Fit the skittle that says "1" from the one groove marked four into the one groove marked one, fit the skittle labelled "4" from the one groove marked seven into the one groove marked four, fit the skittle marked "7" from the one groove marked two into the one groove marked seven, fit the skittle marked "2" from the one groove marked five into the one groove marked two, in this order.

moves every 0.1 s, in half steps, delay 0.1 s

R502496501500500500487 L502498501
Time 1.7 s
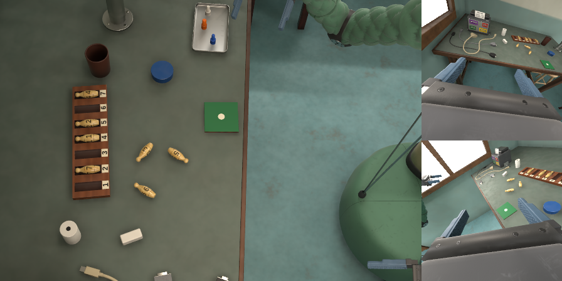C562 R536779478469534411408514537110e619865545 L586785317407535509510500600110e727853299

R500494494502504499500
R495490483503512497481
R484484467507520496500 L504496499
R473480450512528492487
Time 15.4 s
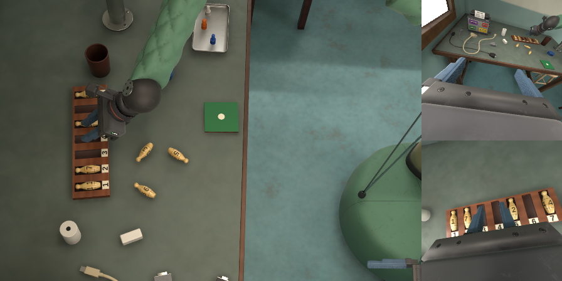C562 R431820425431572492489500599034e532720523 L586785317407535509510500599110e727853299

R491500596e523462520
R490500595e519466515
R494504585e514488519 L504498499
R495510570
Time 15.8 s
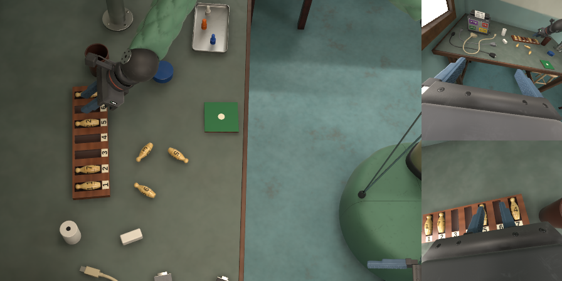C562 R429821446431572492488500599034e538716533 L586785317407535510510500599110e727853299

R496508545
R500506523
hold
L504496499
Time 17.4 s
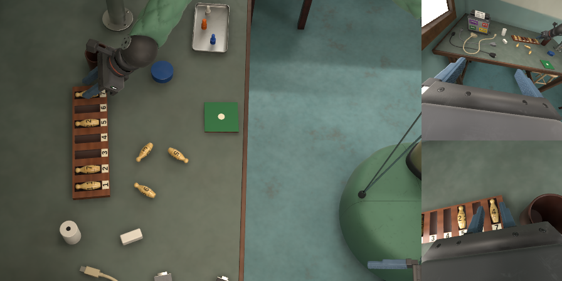C562 R427826457431572492489500599034e540717538 L586785317407535509510500600110e727853299

R504516501
R504506499
hold
hold
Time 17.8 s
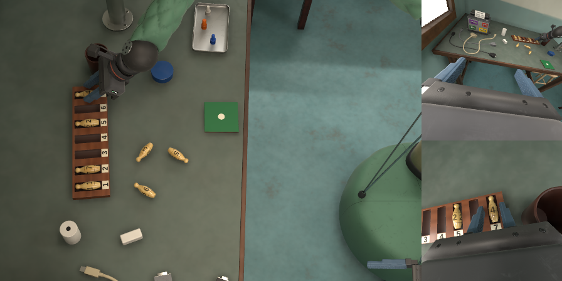C562 R428830457431572492489500599034e540720538 L586785317407535509510500599110e727853299

R502496501500500500480
hold
hold
hold
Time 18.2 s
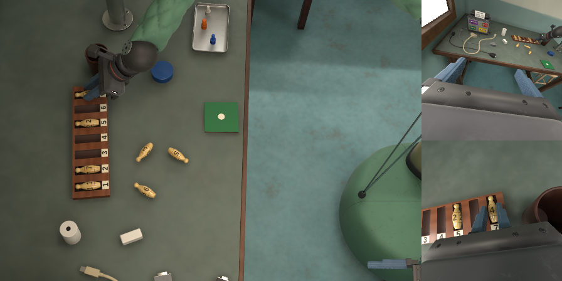C562 R427830457431572492489500599019e539721538 L586785317407535509510500600110e727853299

R504492501
R504482501500500500493
R504470501500500500504
R504462501e499482488
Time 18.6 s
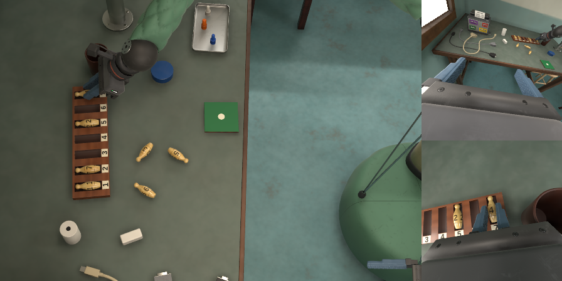C562 R427829457431572492489500599019e540720538 L586785317407535509510500599110e727853299

R504462501e498482486
R504474499e495496489
Re491510492
hold
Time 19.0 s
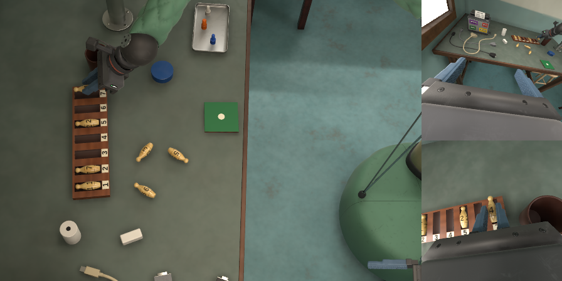C562 R428823457431572492489500599019e541714537 L586785317407535509510500600110e727853299

hold
hold
hold
hold
R504490491
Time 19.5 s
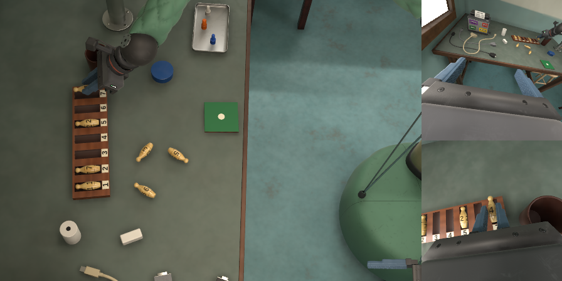C562 R428823457431572492489500599019e541714537 L586785317407535509510500599110e727853299

R506486477
R510482455e481516476
R512480434e473518464
R513486415e467518449
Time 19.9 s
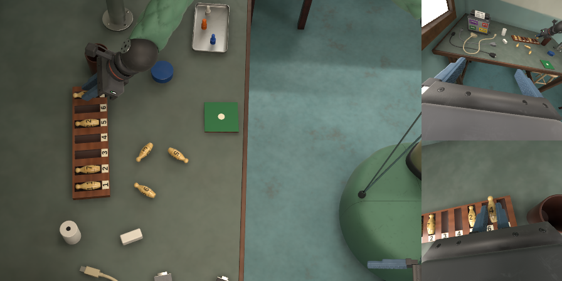C562 R428821449431572492489500599019e540715535 L586785317407535509510500600110e727853299

R514492404e461512432
R515504402e459504416
R515516414e462500411
R512532447e469508430
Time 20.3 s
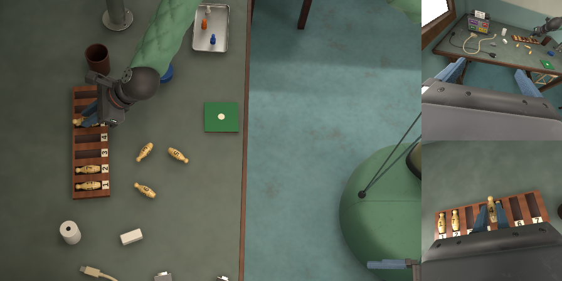C562 R430822429431572493489500599019e533716524 L586785317407535509510500600110e727853299

R506538479
R503530497 L503496503
R502514501
R502504501
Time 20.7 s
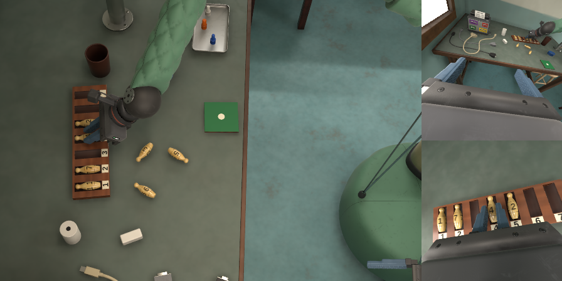C562 R431829424431572492489500599019e529718516 L586785317407535509510500600110e727853299

R504500501500500500515
L503498497
hold
hold
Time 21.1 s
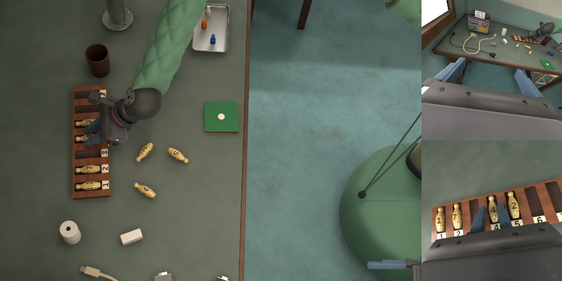C562 R431830424431572492489500599034e529719516 L586785317407535509510500600110e727853299

L502496501
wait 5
R502494501
hold
R502494501
R502494501
hold
R502492501
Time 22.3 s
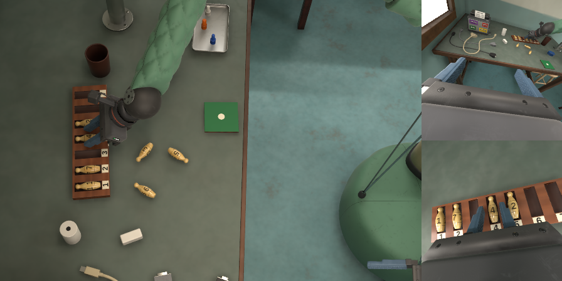C562 R431830424431572492489500599034e529719516 L586785317407535509510500599110e727853299

R502484501
R504474499
R505458488
R507448473e498468463
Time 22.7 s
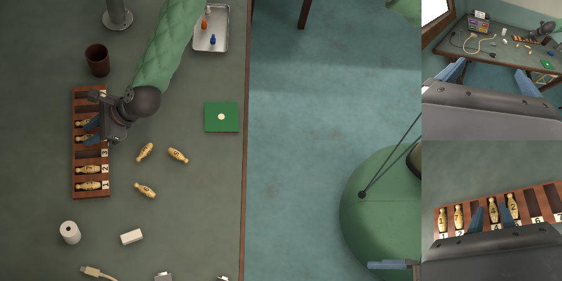C562 R431828424432572492489500599034e530718516 L586785317407535509510500599110e727853299

R509458445
R513478423
R513496421
R511508436
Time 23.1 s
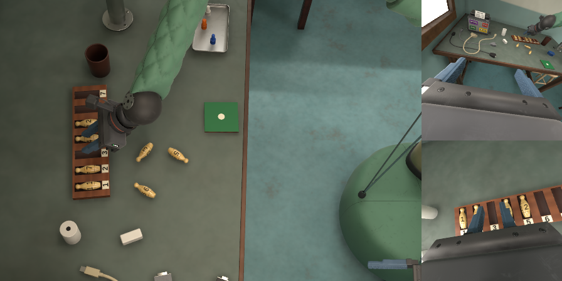C562 R433820412431572492489500599034e528712507 L586785317407535509510500600110e727853299

R509512458
R506510477
R504502493 L505496503
R504496499
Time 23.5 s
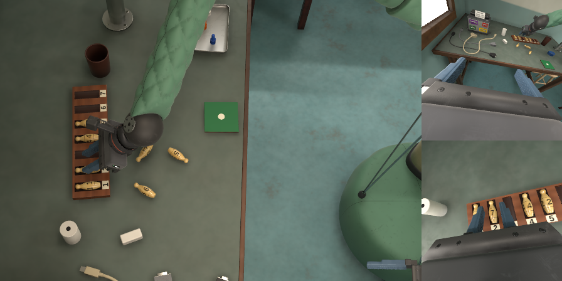C562 R433824403432572492489500599034e526711497 L586785317407535509510500599110e727853299

hold
hold
R502496501
hold
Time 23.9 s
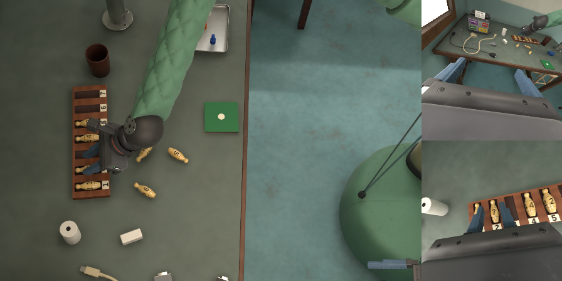C562 R434824402431572492489500599034e526711497 L586785317407535509510500600110e727853299

hold
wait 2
R501504502
R501512502
R502518501
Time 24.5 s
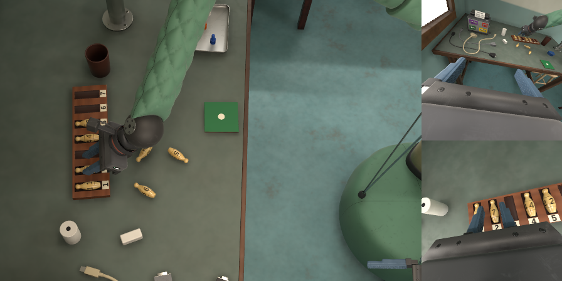C562 R434824402431572492489500599034e526712497 L586785317407535509510500599110e727853299

R502520501
R502516501
R504508501e492508473
Re495502474
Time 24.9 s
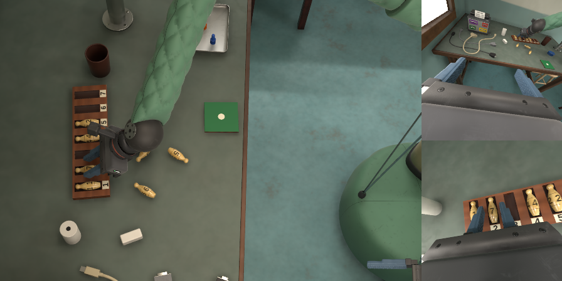C562 R433829402432572492489500599034e525714495 L586785317407535509510500599110e727853299

hold
R502496501
R502496501500500500480
hold
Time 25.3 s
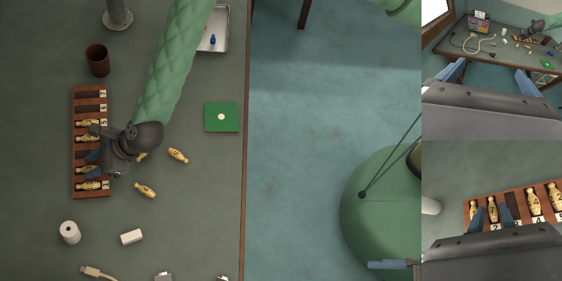C562 R434830402431572492489500599034e525714495 L586785317407535509510500600110e727853299

hold
hold
R502494501
R502484501501500502494
R502472501
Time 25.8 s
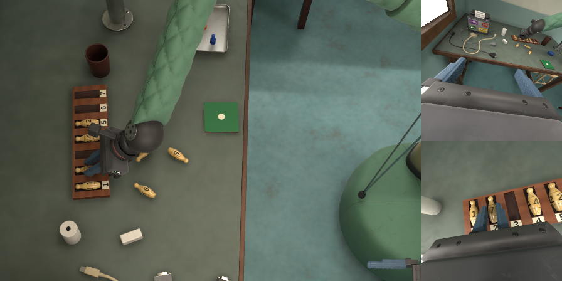C562 R434830402432572492489500599019e525714495 L586785317407535509510500600110e727853299

R502462501
R503464503
R502474501
hold
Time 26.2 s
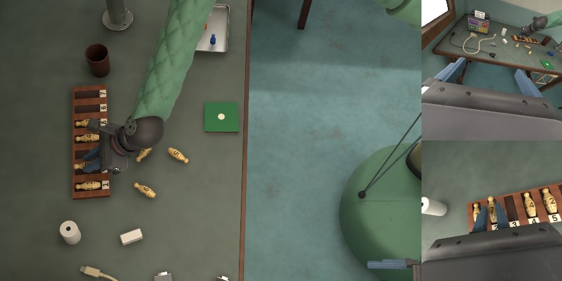C562 R434824402431572492489500599019e526711497 L586785317407535509510500599110e727853299

hold
hold
R501492512
R501488527
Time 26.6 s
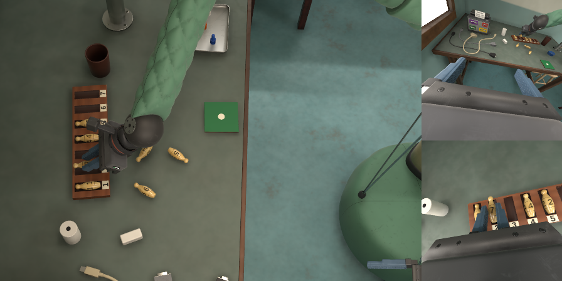C562 R433823402431572492489500599019e526711497 L586785317407535509510500600110e727853299

R497486549
R494484566e508508543
R492484586e513512559
R489484599e517518572
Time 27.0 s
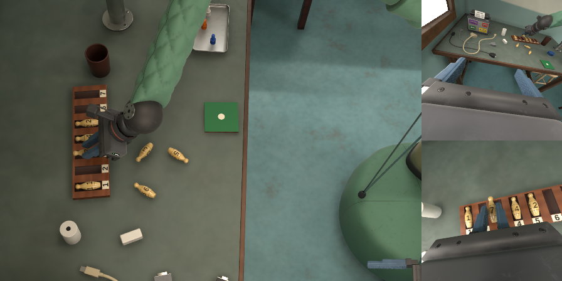C562 R432821412431572492488500599019e528712507 L586785317407535509510500599110e727853299

R489490605500502500500e520524575
R490494603e521528573
R492498600e522520560
R491500598e521492538
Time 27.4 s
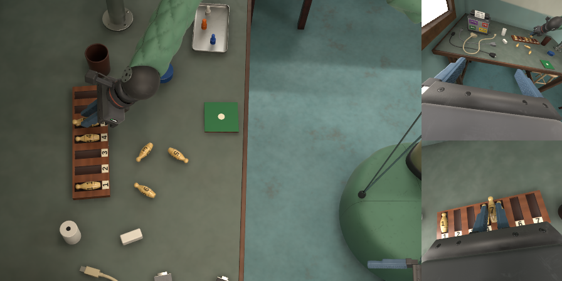C562 R430820434431572492489500599019e534717527 L586785317407535509510500599110e727853299

R491506596e518488526
R492514586e512500521
R497530555
R500538523 L502496499
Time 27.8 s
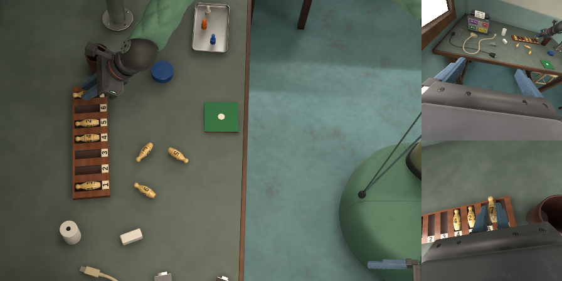C562 R428822454431572492489500599019e540715536 L586785317407535510510500599110e727853299

R502532508
R502516501
R504502501
R506498500500500500516
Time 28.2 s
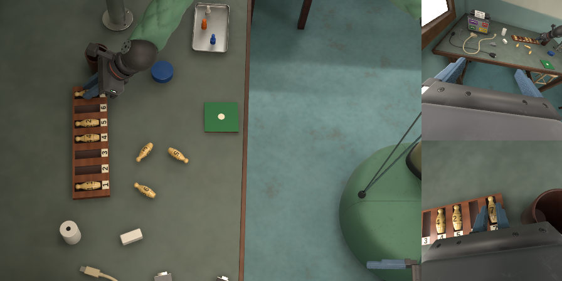C562 R427830457431572493489500599019e540720538 L586785317407535510510500599110e727853299

hold
L502498501
L501498502
R502496501
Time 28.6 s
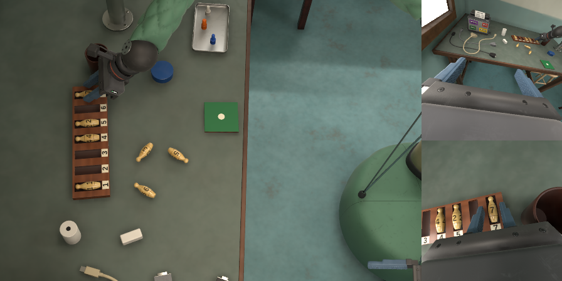C562 R427830457431572493489500599035e539721538 L586785317407535509510500600110e727853299

hold
hold
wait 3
R504494499
hold
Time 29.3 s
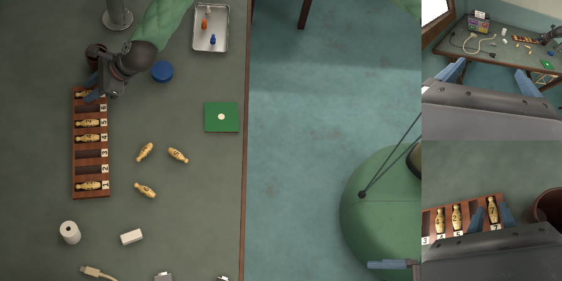C562 R427830457431572493489500599035e539721538 L586785317407535509510500600110e727853299

hold
R504496501
hold
R504490501e493504492
R504480501e495494489
R505464494e496488487
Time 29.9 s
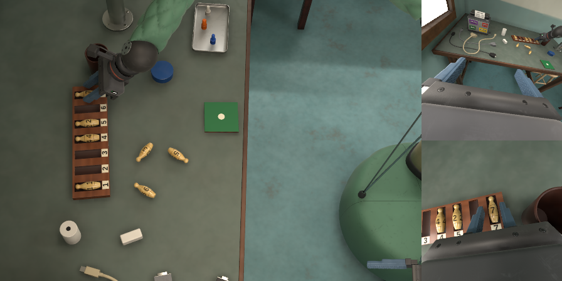C562 R427830457431572493489500599035e539720538 L586785317407535509510500599110e727853299

R505450482e497482484
R509452458e491488476
R513470432e477508465
R514488419e468520455 L502498499
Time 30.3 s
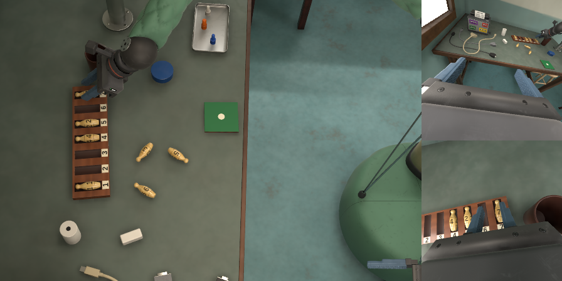C562 R428822452431572493489500599035e540715535 L586785317407535509510500600110e727853299

R511502430e468522453
R510510447e473516456
R508510469e479512464
R506506486e487506477
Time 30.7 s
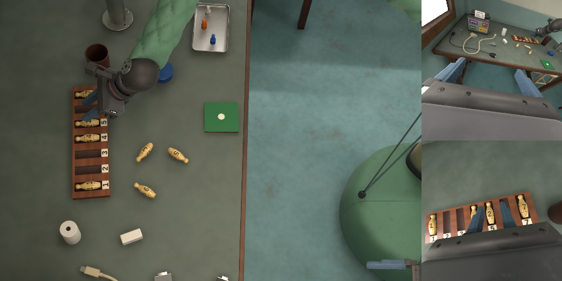C562 R430822437431572493490500599035e535718528 L586785317407535510510500599110e727853299

hold
L502496501
hold
hold
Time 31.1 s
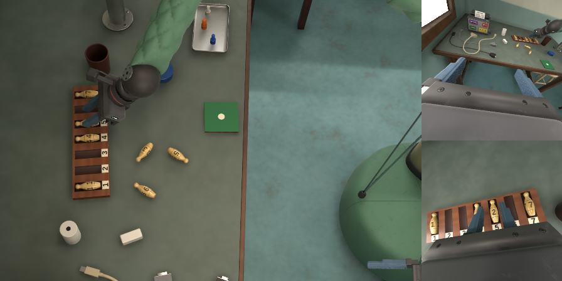C562 R430824435431572493489500599035e534719527 L586785317407535509510500600110e727853299

R502496501
L504498501
R504502501
R504510501
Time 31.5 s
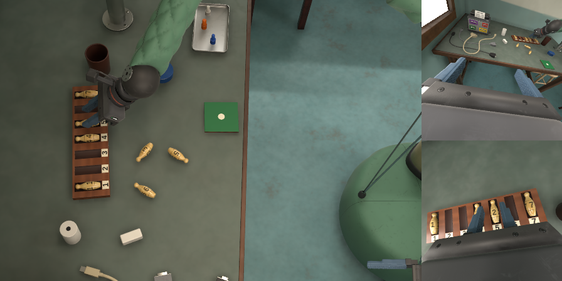C562 R430824435431572493489500599035e534719526 L586785317407535509510500600110e727853299

R503518503
R503520503
R502516501
R502506501 L502496499
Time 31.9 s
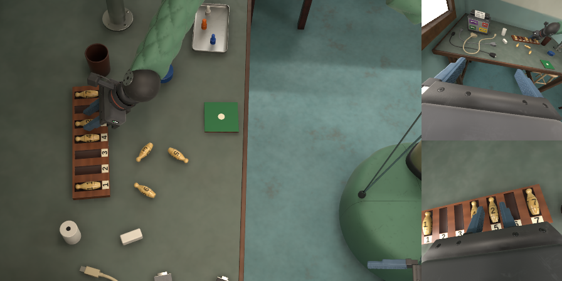C562 R430829435431572493489500599035e533721526 L586785317407535509510500600110e727853299

R504500501
hold
hold
R503494503500500500480
hold
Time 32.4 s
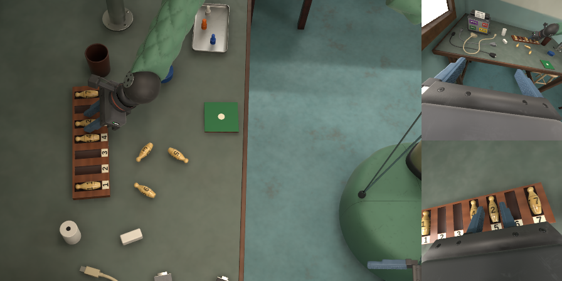C562 R430830435431572493489500599035e532722526 L586785317407535509510500599110e727853299

hold
R502496501
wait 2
R502494501500500500494 L502498501
R502484501e496490485
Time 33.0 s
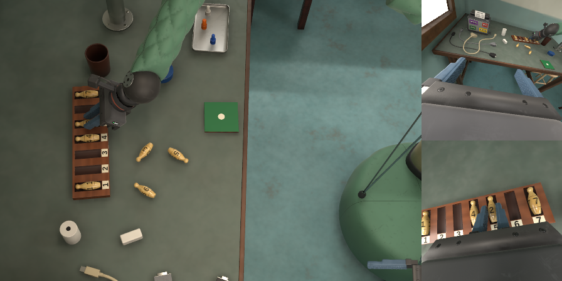C562 R430830435431572493489500599019e532722526 L586785317407535509510500599110e727853299

R502470501e499486488
R504460501e501482489
R504462501e501482489
R502474501e498486486
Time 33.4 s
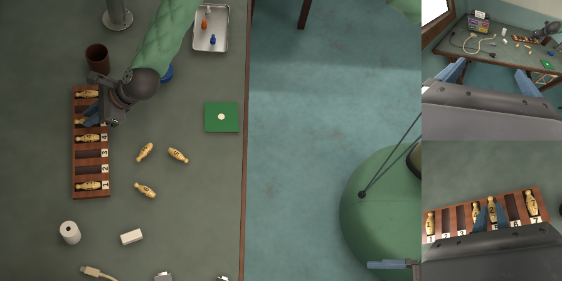C562 R430826435431572493489500599019e533720527 L586785317407535509510500599110e727853299

Re494498485
R502494501
hold
hold
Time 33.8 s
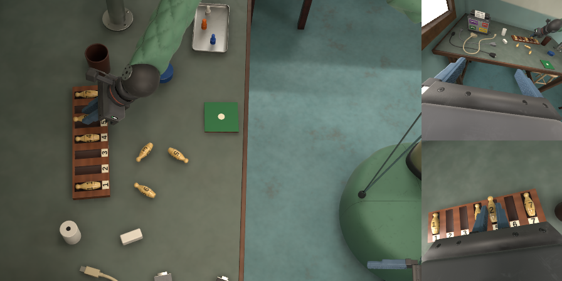C562 R430823435431572493489500599019e534719527 L586785317407535509510500599110e727853299

R505490490
R506484477
R508482456e482482445
R510482435e479474427
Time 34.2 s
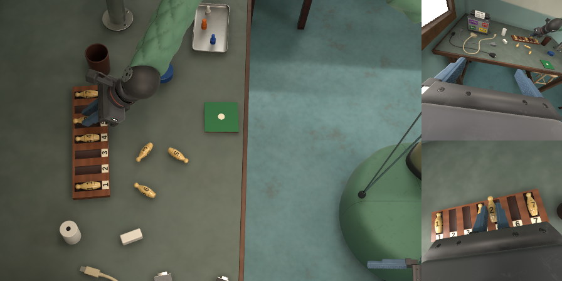C562 R430822432431572493489500599019e533718525 L586785317407535509510500600110e727853299

R515486414e475470405
R516492404e473474393
R516504404e473488391
R515516414e475500399
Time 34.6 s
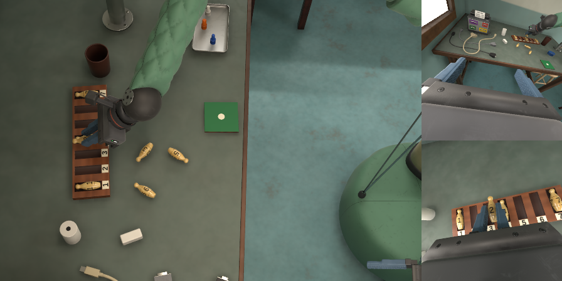C562 R432820415431572493490500599019e529711509 L586785317407535509510500600110e727853299

R510530447e478512423
R506538479e484518451
R504530499
R503516503 L502496501
